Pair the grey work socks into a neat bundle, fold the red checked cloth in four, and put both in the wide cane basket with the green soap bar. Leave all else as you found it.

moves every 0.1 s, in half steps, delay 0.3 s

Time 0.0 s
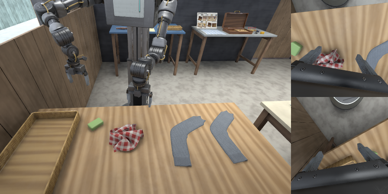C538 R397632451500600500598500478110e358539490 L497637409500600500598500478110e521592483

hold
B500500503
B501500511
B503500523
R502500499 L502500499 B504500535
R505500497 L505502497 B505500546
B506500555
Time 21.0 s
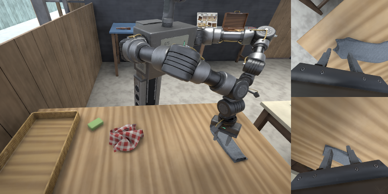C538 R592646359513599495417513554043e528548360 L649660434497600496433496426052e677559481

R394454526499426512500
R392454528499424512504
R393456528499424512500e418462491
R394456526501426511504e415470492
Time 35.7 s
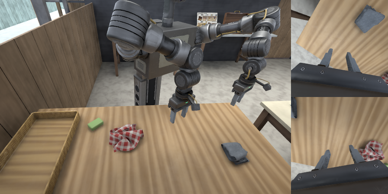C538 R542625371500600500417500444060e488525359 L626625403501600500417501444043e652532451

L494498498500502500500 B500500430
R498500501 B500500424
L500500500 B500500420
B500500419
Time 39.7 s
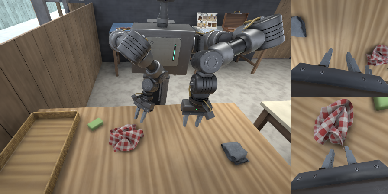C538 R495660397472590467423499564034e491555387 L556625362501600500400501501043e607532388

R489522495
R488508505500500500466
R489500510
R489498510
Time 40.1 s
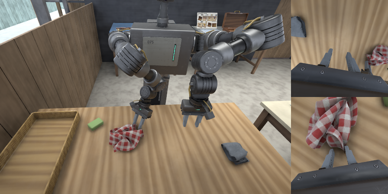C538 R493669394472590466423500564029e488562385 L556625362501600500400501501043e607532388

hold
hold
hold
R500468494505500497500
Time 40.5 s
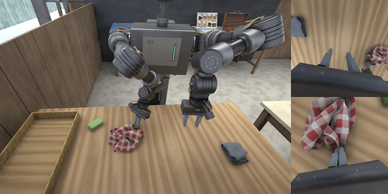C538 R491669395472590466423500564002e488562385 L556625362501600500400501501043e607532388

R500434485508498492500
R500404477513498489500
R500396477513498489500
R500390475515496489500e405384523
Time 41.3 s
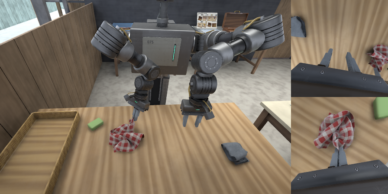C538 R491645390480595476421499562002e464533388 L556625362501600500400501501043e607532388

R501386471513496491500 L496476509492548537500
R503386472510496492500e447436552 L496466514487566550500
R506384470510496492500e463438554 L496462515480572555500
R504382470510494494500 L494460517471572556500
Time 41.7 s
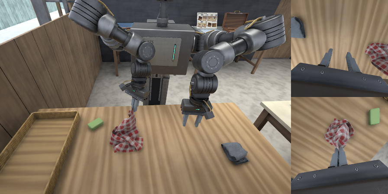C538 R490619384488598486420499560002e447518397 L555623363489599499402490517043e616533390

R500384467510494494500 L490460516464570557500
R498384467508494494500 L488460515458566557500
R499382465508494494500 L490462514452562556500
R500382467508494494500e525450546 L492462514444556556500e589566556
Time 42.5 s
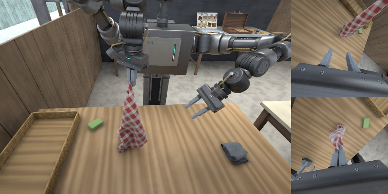C538 R491573371498600498415500553002e445497417 L552608368422562494475477594043e658552409

R498482493
hold
R496502499 L496500499500500500500
hold
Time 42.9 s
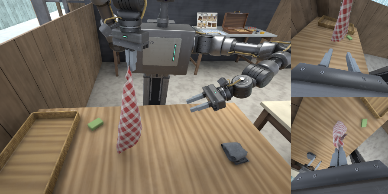C538 R492561368500600500415500552002e453492422 L552604371410542493493500600043e664561414

hold
hold
hold
R498500499500498500500
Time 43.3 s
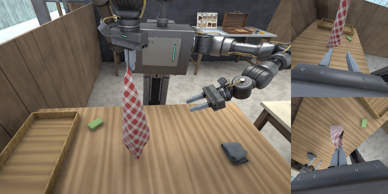C538 R491561368500600500415500552002e453492422 L551604370409542493493500600043e664561414

hold
hold
hold
hold
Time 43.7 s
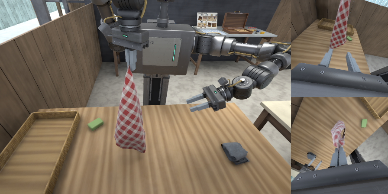C538 R491561368500600500414500551002e453492422 L551604370409542493493500600043e664561414

hold
hold
hold
hold
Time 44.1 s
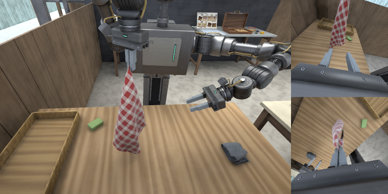C538 R492561368500600500414500551002e453492422 L551604370409542493493500600043e664561414

hold
hold
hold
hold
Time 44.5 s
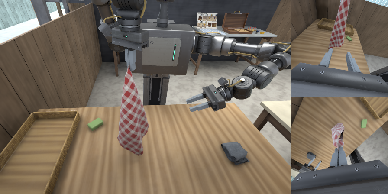C538 R492561368500600500414500551002e453492422 L551604370409542493493500600043e664561414

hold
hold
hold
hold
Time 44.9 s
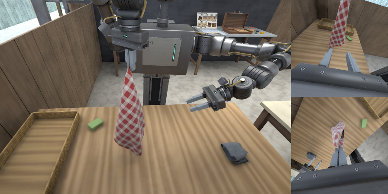C538 R491561368500600500414500551002e453492422 L551604370409542493493500600043e664561414

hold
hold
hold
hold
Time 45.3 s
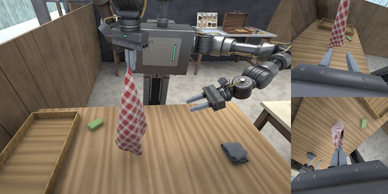C538 R491561368500600500414500551002e453492422 L551604370409542493493500600043e664561414

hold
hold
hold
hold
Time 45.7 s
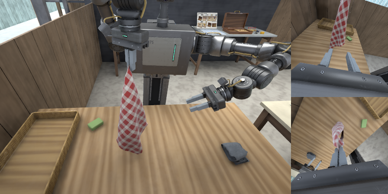C538 R491561368500600500414500551002e453492422 L551604370409542493493500600043e664561414

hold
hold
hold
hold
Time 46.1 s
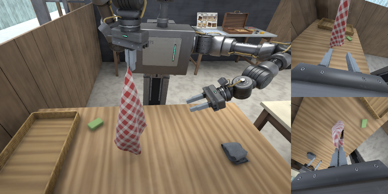C538 R491561368500600500414500551002e453492422 L551604370409542493493500600043e664561414

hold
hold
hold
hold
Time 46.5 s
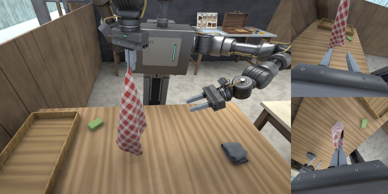C538 R491561368500600500414500551002e453492422 L551604370409542493493500600043e664561414

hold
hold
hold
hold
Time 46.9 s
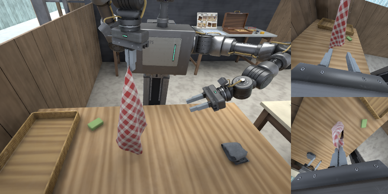C538 R491561368500600500414500551002e453492422 L551604370409542493493500600043e664561414

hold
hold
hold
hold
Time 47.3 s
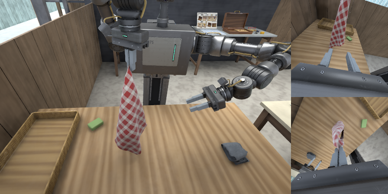C538 R491561368500600500414500551002e453492422 L551604370409542493493500600043e664561414

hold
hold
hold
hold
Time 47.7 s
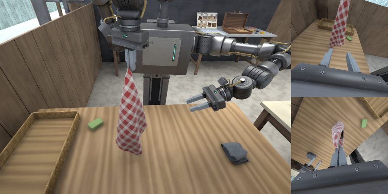C538 R491561368500600500414500551002e453492422 L551604370409542493493500600043e664561414

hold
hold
R499500502500532500500
R499500502500566500500e499502498
R500500500500590500500
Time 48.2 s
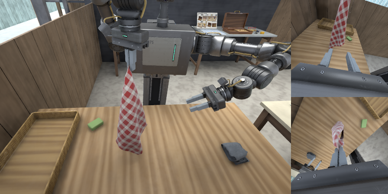C538 R491561368500600500414500551002e453492422 L551604370409542493493500600043e664561414

R500500500500594500500e502498501
R500500500500596500500e500498500
R498498501500598500500e501496502
R499498502500600500500e501502498
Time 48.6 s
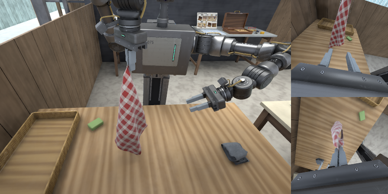C538 R492561368500600500445500583002e452493421 L551604370409542493493500600043e664561414

R500500500500600500500e500500500
R500500500500600500500e501498502
R500500500500598500500
R499500502500592500500e499500502
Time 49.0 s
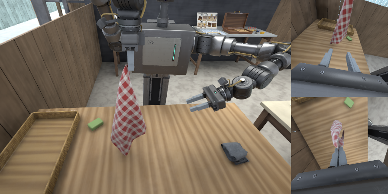C538 R491561368500600500508500600002e452493421 L551604370409542493493500600043e664561414

R500500500500582500500
R500500500500552500500
R500498500
hold
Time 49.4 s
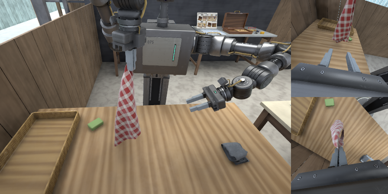C538 R491561368500600500567500575002e453493421 L551604370409542493493500600043e664561414

hold
R500500500500500500500
hold
hold
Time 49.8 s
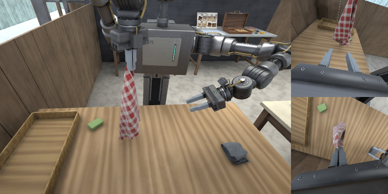C538 R491561368500600500578500563002e452493420 L551604370409542493493500600043e664561414

hold
hold
R499500502
hold
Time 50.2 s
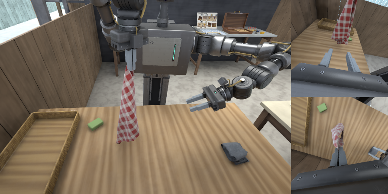C538 R492561368500600500578500563002e452493420 L551604370409542493493500600043e664561414

hold
hold
hold
hold
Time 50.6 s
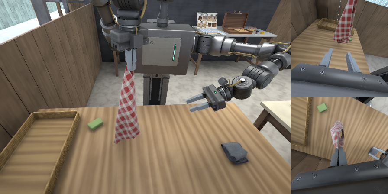C538 R491561368500600500578500563002e452493420 L551604370409542493493500600043e664561414

hold
hold
hold
hold
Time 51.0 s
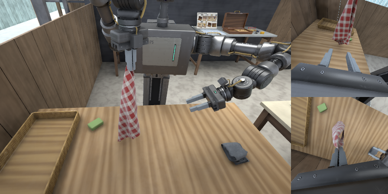C538 R491561368500600500578500563002e452493420 L551604370409542493493500600043e664561414

hold
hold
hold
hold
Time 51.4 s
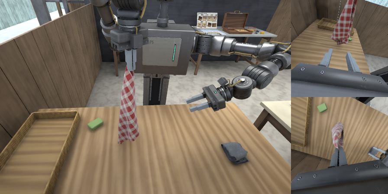C538 R491561368500600500578500563002e452493420 L551604370409542493493500600043e664561414

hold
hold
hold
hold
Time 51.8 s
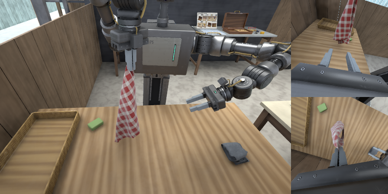C538 R491561368500600500578500563002e452493420 L551604370409542493493500600043e664561414

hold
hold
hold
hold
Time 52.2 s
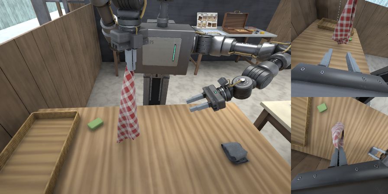C538 R491561368500600500578500563002e452493420 L551604370409542493493500600043e664561414

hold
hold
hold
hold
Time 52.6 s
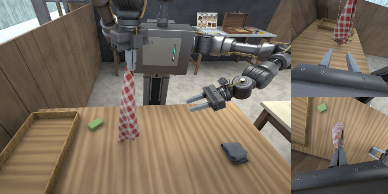C538 R491561368500600500578500563002e452493420 L551604370409542493493500600043e664561414

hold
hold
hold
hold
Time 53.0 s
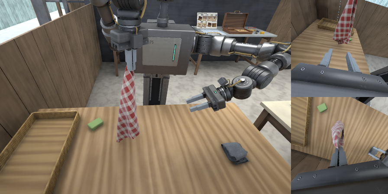C538 R491561368500600500578500563002e452493420 L551604370409542493493500600043e664561414

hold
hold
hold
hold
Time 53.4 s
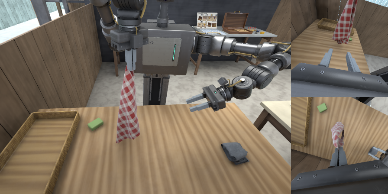C538 R491561368500600500578500563002e452493420 L551604370409542493493500600043e664561414

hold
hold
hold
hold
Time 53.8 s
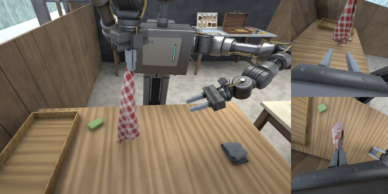C538 R491561368500600500578500563002e452493420 L551604370409542493493500600043e664561414

R501500490500516500500e509500498 L474510497502486494500
R503500480500534500500e519500497 L446520494503470488500
R504500470500548500500e530502495 L417528493504456485500
R502500468500554500500e530508487 L409530491504448486500
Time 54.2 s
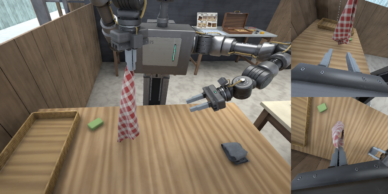C538 R492561367500600500579500561002e453493420 L550604370410543491490500600043e664561413

R503500466500558500500e531512483 L406532490502442492500
R503500466500558500500e533512486 L406532490499440498500
R503500466500558500500e535514484 L405534492495442503500
R505500466500556500500e534518482 L407532492492444506500
